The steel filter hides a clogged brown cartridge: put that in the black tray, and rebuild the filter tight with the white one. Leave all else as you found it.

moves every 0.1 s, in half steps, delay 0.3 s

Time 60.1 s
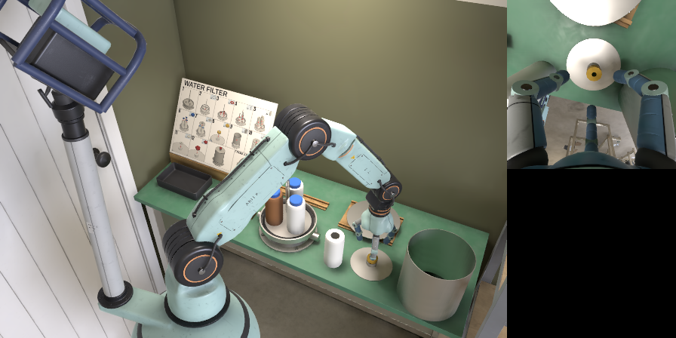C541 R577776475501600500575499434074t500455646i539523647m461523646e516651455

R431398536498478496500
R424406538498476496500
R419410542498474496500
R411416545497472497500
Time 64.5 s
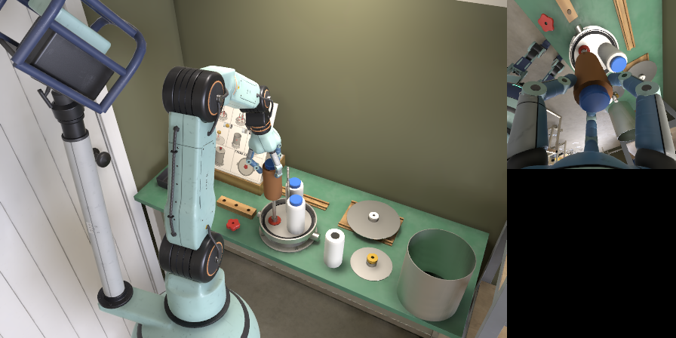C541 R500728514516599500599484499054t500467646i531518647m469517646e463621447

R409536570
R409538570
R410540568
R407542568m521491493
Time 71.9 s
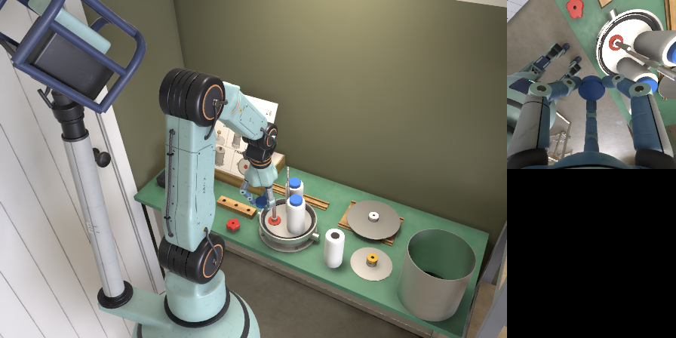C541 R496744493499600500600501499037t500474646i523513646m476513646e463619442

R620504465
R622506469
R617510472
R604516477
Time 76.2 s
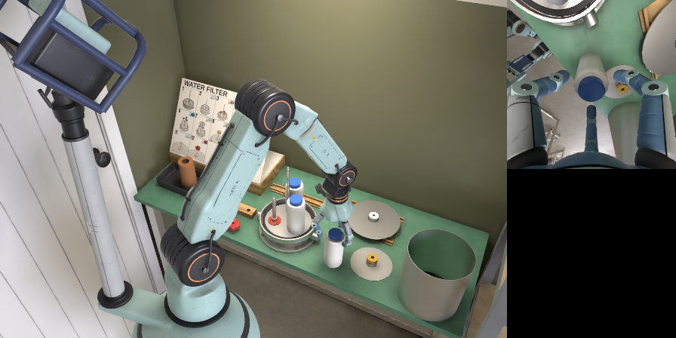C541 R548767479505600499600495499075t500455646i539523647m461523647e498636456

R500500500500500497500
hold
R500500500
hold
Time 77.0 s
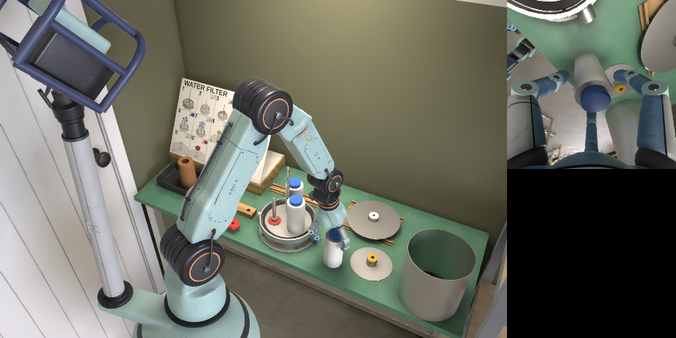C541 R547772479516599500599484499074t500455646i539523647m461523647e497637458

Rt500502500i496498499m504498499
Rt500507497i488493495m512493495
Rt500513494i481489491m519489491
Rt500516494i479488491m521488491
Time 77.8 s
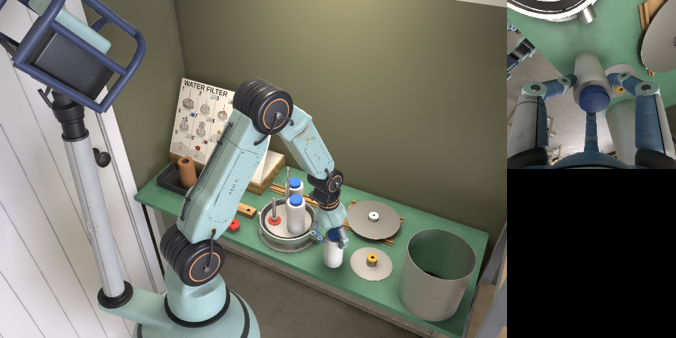C541 R547772479516599499599484499052t500467646i530517646m470517646e497637458

R451416488
R430416481
R416420482
R408426489
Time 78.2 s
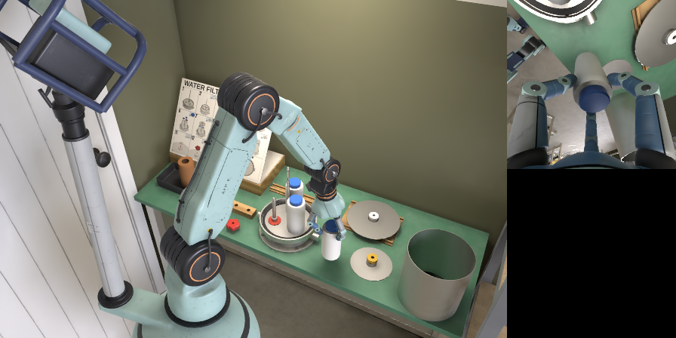C541 R544759478516599500599484499052t500467646i530517646m470517646e489630453

R405430499
R406430513
R412432534
R423436558500500503500
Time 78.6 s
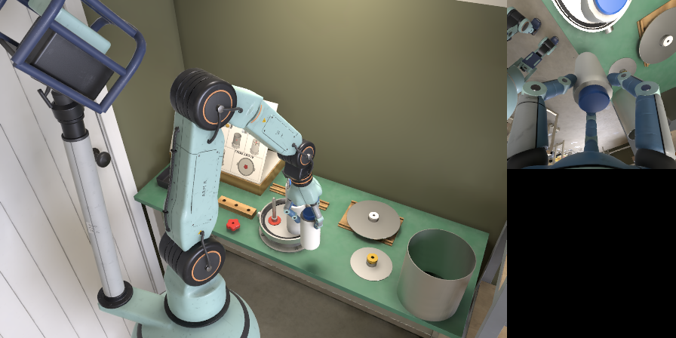C541 R527744475517599500599483499052t500467646i530517646m470517646e468620440

R441444581
R455452601
R472466606
R485478609
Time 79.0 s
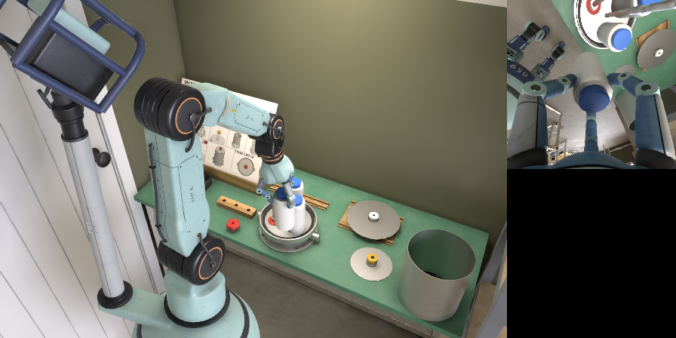C541 R507728484517599500599483499052t500467646i530517646m470517646e454616428

R495496594
R498516568
R499528538
R499536517
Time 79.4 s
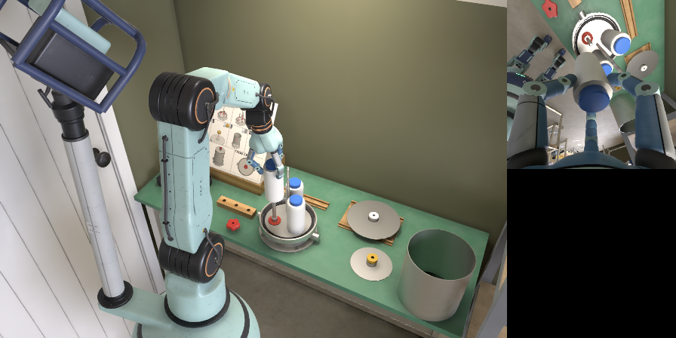C541 R502721507516599499599484499052t500467646i530517646m470517646e459618436

R500530503
R500514500
hold
hold
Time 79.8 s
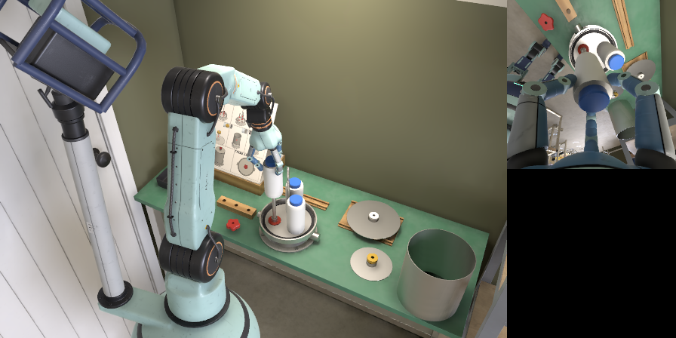C541 R502727514516599499599484499052t500467646i530517646m470517646e463620446

R504514498500500503500
R505532497501500506500
R504550498499500504500
R500560500
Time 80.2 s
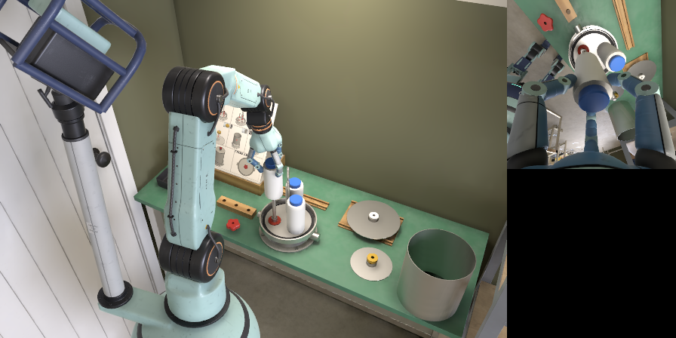C541 R502728514516599500599484499052t500467646i530517646m470517646e463621446

R500566500
R498566499
R498560499
R498556499
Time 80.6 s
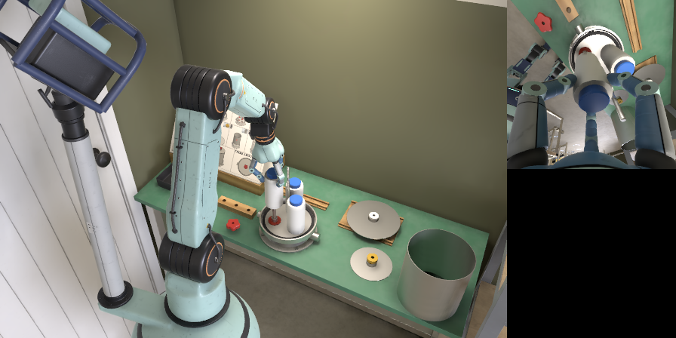C541 R503740514513599499599487499052t500467646i530517646m470517646e466623452

R500544500
R500530500
R501524498
R500520500
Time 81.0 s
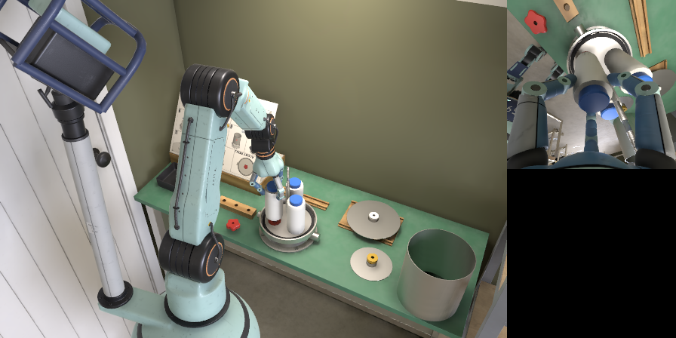C541 R503752514513599499599487499052t500467646i530517646m470517646e470627460

R498512499
R500504500
R500500500i480490493m520490493
hold
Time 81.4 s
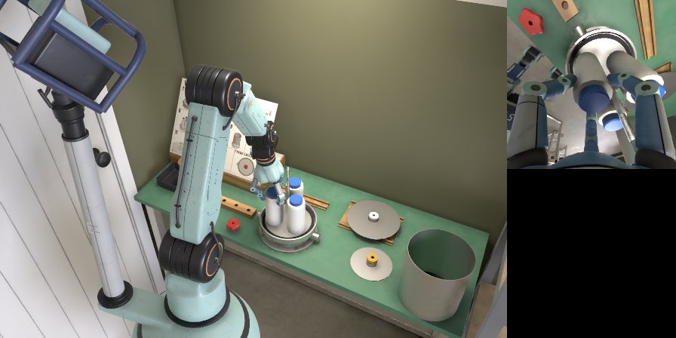C541 R503758514513599499599487499052t500467646i530517646m470517646e471629464

Rt500512496i485492495m515493495
Rt500504499i495497499m505497499
Rt500499500i501500500m499500500
R500498500t500497500i503501500m497501500
R500494500t500495500i504502500m496502500
R500476500t500488500i509506500m491506500
R500456500t500490500i506504500m493505500
R503436500t500494500i504503500m496503500
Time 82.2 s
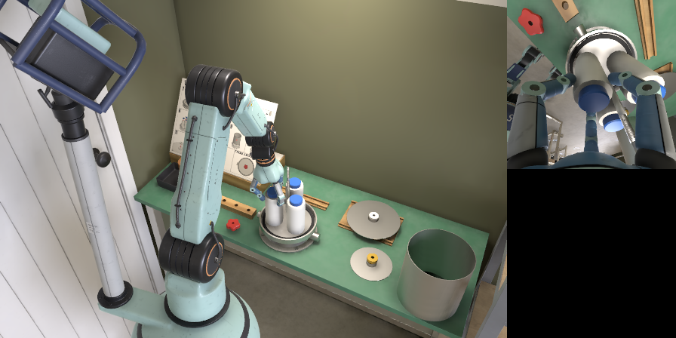C541 R503758513513599500599487499057t500465647i532518647m468518647e471629464

R503416500500502500500t500499500
R508398496499506502500
R519390493500508503500
R535406482500512503500
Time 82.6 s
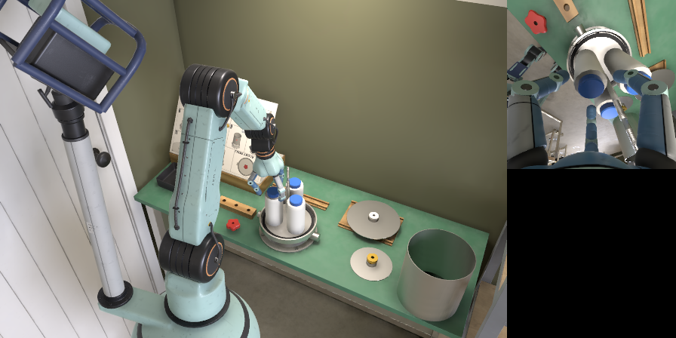C541 R503749514513599500599487499075t500454647i539522647m461522647e469626458

R553430474500514503500
R575476466500518503500
R590520457502522504500
R595554454502526504500
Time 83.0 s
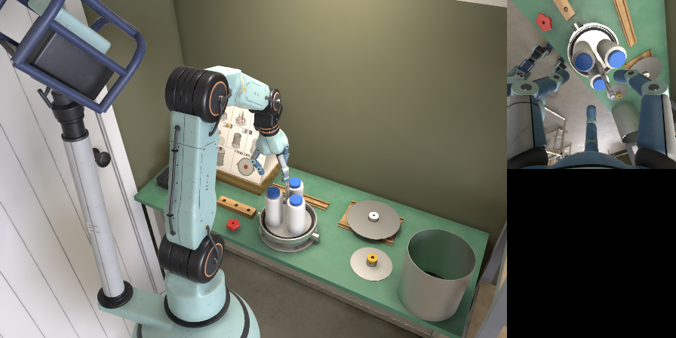C541 R507727511512599500599488493075t500454647i539523647m461523647e465621446

R592572454502528504500
R588584456502530504500
R584588458503532503500
R581590458502530501500
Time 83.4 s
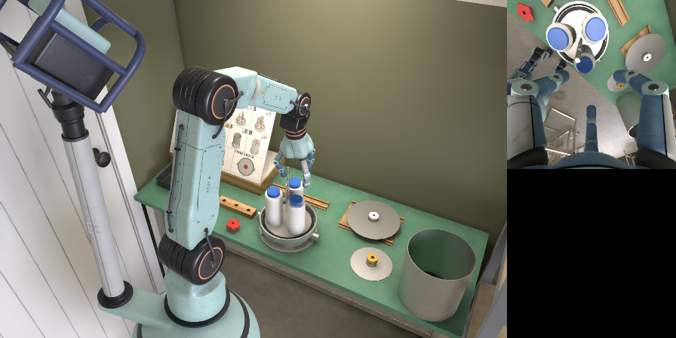C541 R524729502508600500597492477075t500454647i539523647m461523647e470622447

R580592460500530503500
R580594460500528503500
R581594458500526503500
R581590458500524503500
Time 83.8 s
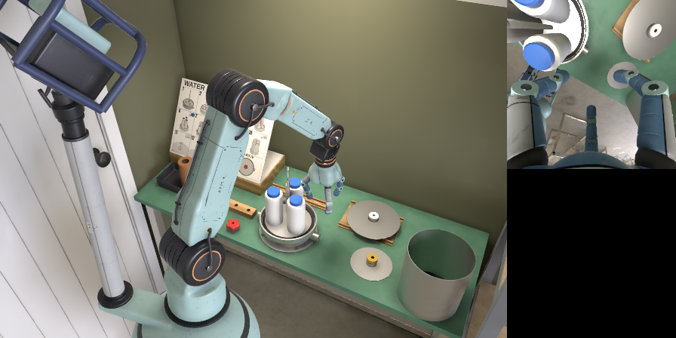C541 R543747493504600500590496456075t500454647i539523647m461523647e486629454

R584588458502520501500
R579578461500514500500
R573568462500510500500
R558550470
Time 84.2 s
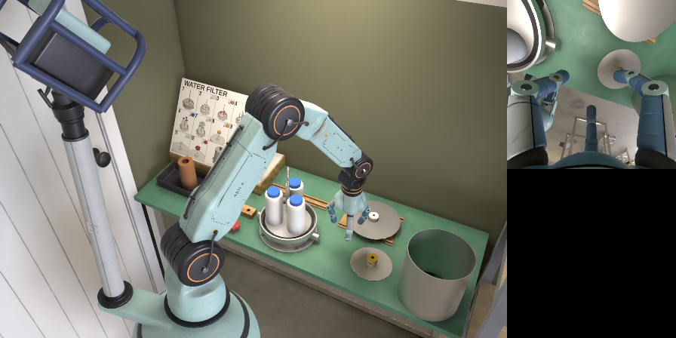C541 R560767484500600499579499439075t500454647i539523647m461523647e506643458

R539530481
R520514491
hold
hold
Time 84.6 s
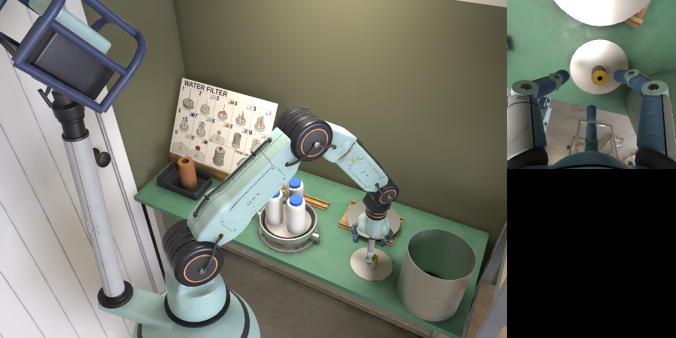C541 R576781475499600500574501433075t500454647i539523647m461523647e520656456

hold
hold
R502514501
R500528503
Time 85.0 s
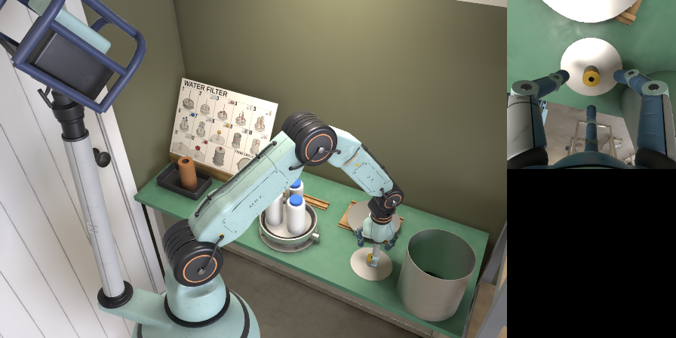C541 R578783474499600500574500433075t500454647i539523647m461523647e522658456

R499540502
R499544502
R500542500
R500532500
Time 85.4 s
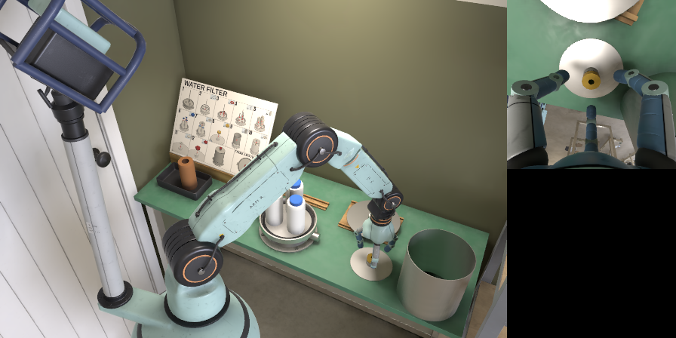C541 R578785474500600500574500433075t500454647i539523647m461523647e523660457

R500518500
hold
hold
hold
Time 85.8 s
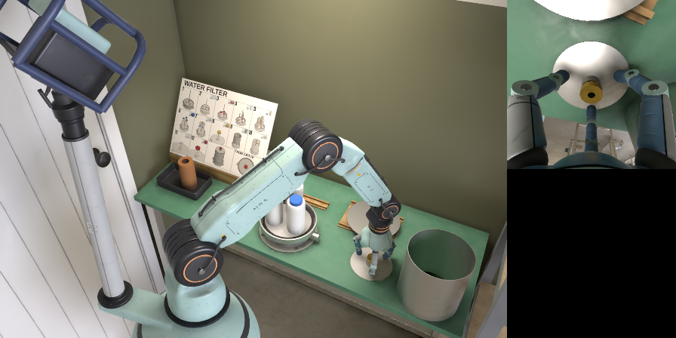C541 R578795475499600500574500433075t500454647i539523647m461523647e526666458

Rt500512500i490494500m510494500
hold
Rt500512500i489494500m511494500
Rt500512500i489494500m511494500
Rt500512500i489494500m511494500
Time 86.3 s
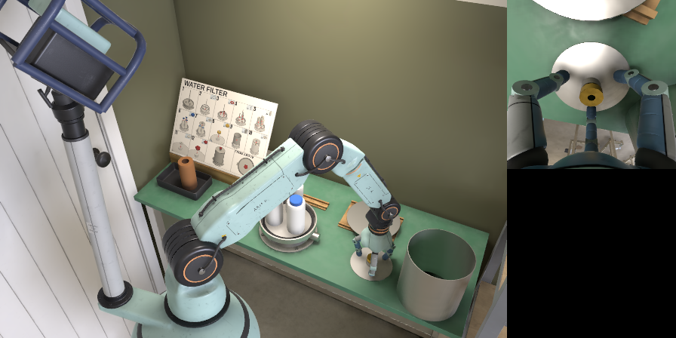C541 R578795475500600500574500433070t500457647i538522647m462521647e526666458

Rt500512500i489494500m511494500
Rt500508500i492495500m508495500
Rt500507497i492495496m509495496
Rt500515492i482489489m519489489
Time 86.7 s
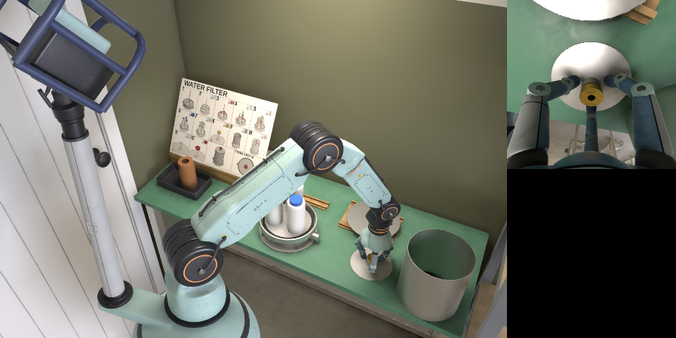C541 R578795475500600500574500433042t500472647i525515647m475515647e526666458

R500500500t500524486i472484479m528483479
R500488500t500524486i472483479m528483479
R500468500i473483481
R495442503m527483480
